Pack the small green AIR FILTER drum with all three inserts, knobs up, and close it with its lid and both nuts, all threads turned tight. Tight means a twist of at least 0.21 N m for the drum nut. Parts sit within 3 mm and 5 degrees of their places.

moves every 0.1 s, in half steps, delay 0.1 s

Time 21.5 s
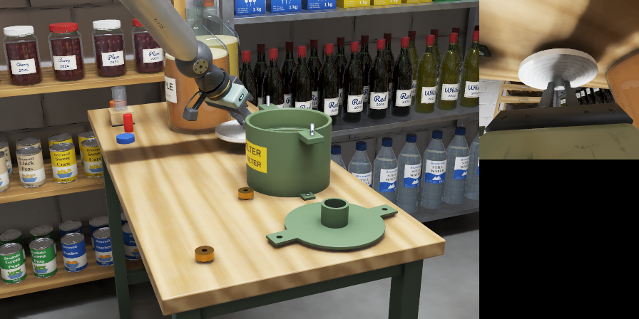C521 R507602578548574547431499572020e431500502

R588422490499508498500
R587422484
R581420474502502499500
R570418457502502499500
R554420440500502500500
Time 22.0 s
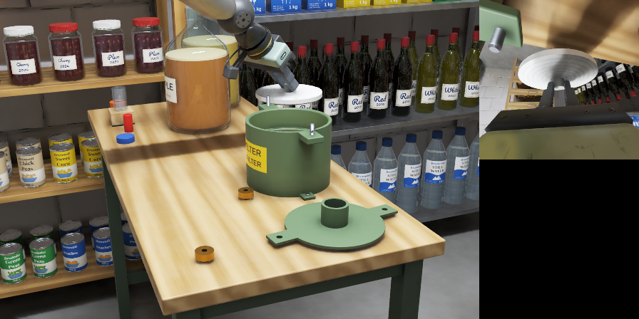C521 R532578573551574544435500576020e435498498

R527430418
R501444402
R478456397500502500500
R463472395e478416428
R457490396500502500500
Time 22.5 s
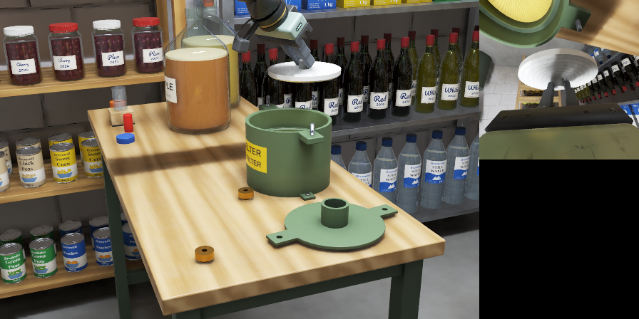C521 R532563546552574543436500577020e434477480

R456506399500504500500
R463530416498506501500
R474548437499508503500
R486556464
R493552483500502500500
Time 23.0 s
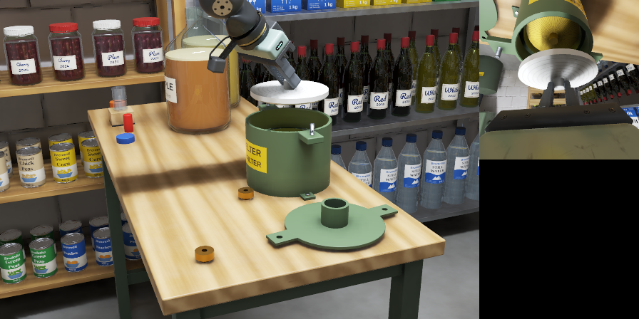C521 R524572526553574541440499580020e437469463

R497542495
R500530500
R500516500
hold
hold
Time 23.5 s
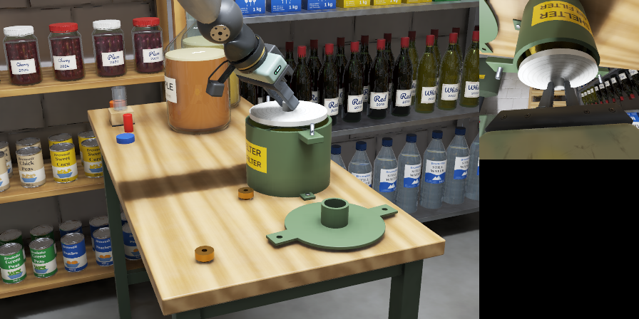C521 R524579525554574540440500580020e441473461

hold
R502508499
R502516499
R502526499
R500532500
R499534503
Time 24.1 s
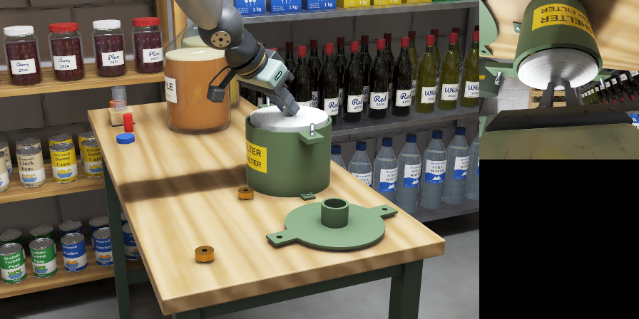C521 R524583525554574540440500580020e445476460

R500532500
R500526500
R500518500
R500508500
hold
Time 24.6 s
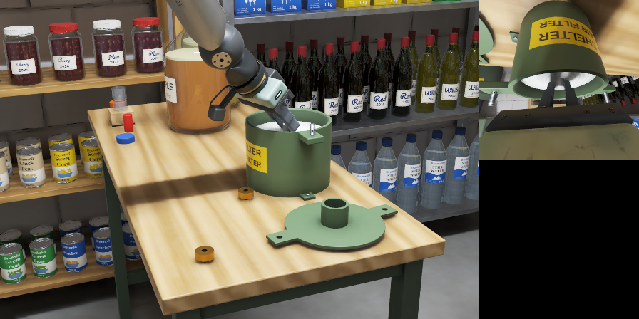C521 R524590525554574540440500580020e448480460

hold
R500502500500500500540
R500502500500500500540
R500502500500500500540
hold
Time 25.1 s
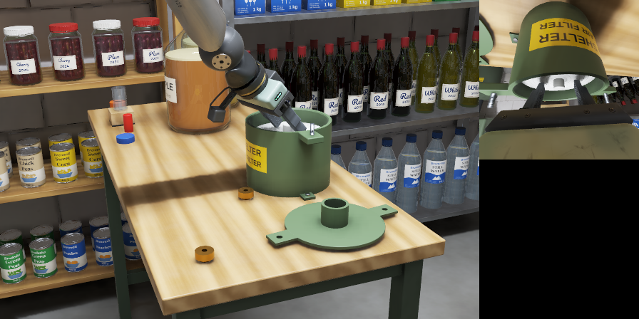C521 R524591525554574540440500580060e448480460

hold
hold
R499496498500502500500
R494476492501504502500
R488454481499508503500
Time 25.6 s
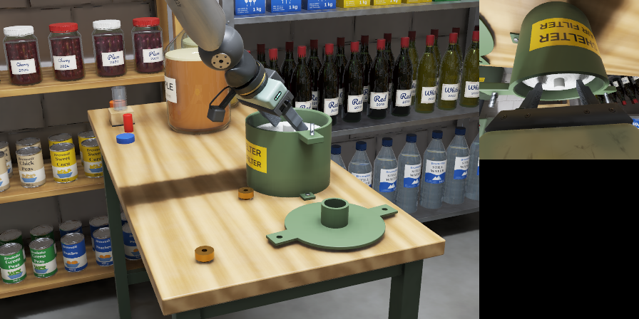C521 R524589524554574540441499581068e447478460

R483444455498520505500
R479448430497532508500
R480464409497540506500
R484484400497544506500
R492506398496546505500
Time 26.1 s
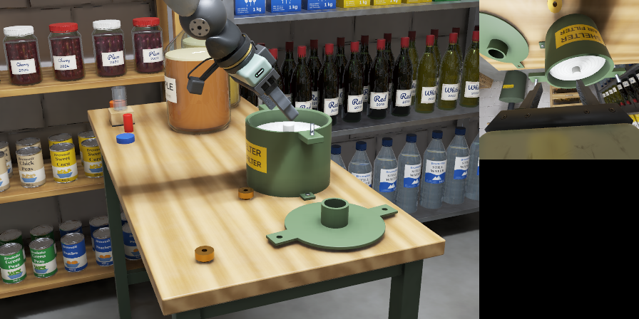C521 R519578504559578521468498595068e429465468

R497524400496548502500
R504544408496548497500
R513558417497546495500e524540537
R517562433497538495500e537544524
R519556445499530494500e537544519
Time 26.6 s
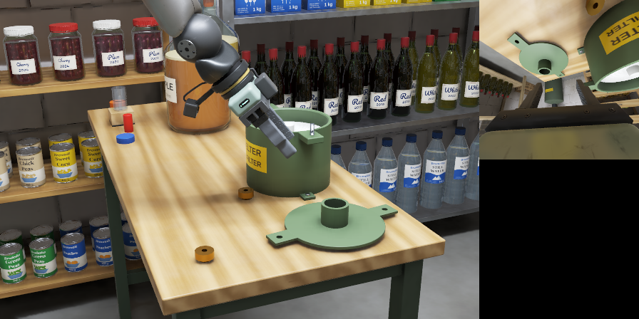C521 R522588482563577495507500600068e428470477

R516542462499520494500e533534507
R516528474498510496500e527522495
R508514485500504500500
hold
R500500500500500500500
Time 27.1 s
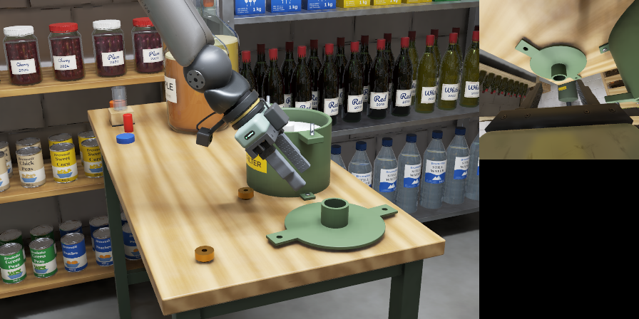C521 R525596474564575487520500598068e436478479

hold
hold
hold
R514516497
R529534494
R540544490
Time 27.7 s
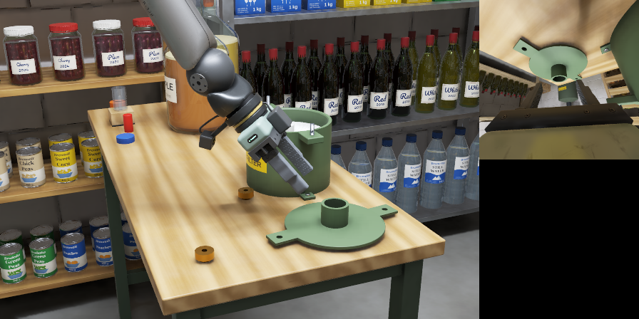C521 R529600474564575486521500598068e439481478

R543546491
R538544491
R529538491
R521528496
R514520497
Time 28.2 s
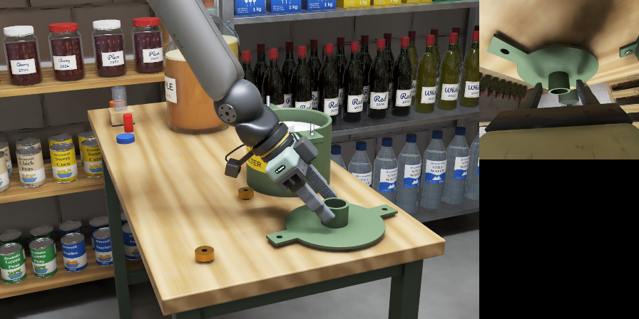C521 R538610472564575486521500598068e447491478

R506510499
R502504499
hold
hold
R500500500500500500460
R500500500500500500460
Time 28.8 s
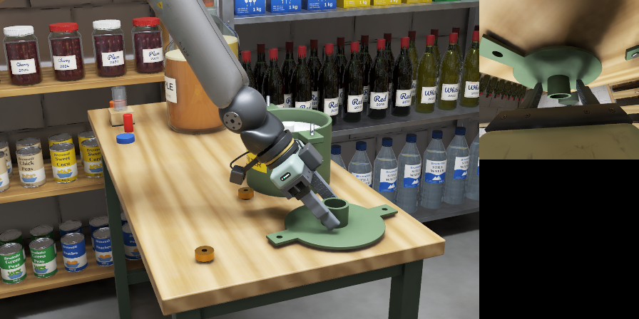C521 R539612472564575487520500598060e449494477

R500500500500500500460
R500500500500500500490
R500486500500498500490
R500462500500494500490
R503430496500484500500
